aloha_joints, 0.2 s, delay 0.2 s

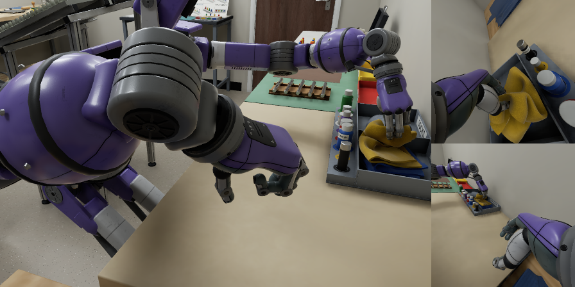R joints 142 82 -82 79 126 -88 -24, 465 -408 203, -13 33 -94, 82 57 9, 51, tips 15 14 124, 24 80 125, 6 80 125, -10 41 66. L joints 118 26 -62 59 85 -77 -54, 693 122 88, 26 17 -95, -21 97 11, 0, tips 16 -41 123, 23 -59 124, 6 -54 125, -10 -43 56. Torso joints 303. Base. Camera 544 -778 455, -30 84 -45, 94 33 0
[2.057, 0.447, -1.082, 1.034, 1.482, -1.341, -0.948, 0.00, 0.016, -0.041, 0.123, 0.023, -0.059, 0.124, 0.006, -0.054, 0.125, -0.010, -0.043, 0.056, 2.471, 1.439, -1.440, 1.387, 2.208, -1.539, -0.420, 0.53, 0.015, 0.014, 0.124, 0.024, 0.080, 0.125, 0.006, 0.080, 0.125, -0.010, 0.041, 0.066, 0.303, 0.000, 0.000, 0.000]

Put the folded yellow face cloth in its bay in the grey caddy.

[2.085, 0.387, -1.136, 1.019, 1.438, -1.356, -0.875, 0.01, 0.018, -0.066, 0.111, 0.022, -0.049, 0.120, 0.005, -0.041, 0.118, -0.010, -0.042, 0.056, 2.470, 1.439, -1.440, 1.388, 2.208, -1.538, -0.421, 0.53, 0.015, 0.014, 0.124, 0.024, 0.080, 0.125, 0.006, 0.080, 0.125, -0.010, 0.040, 0.066, 0.303, 0.000, 0.000, 0.000]
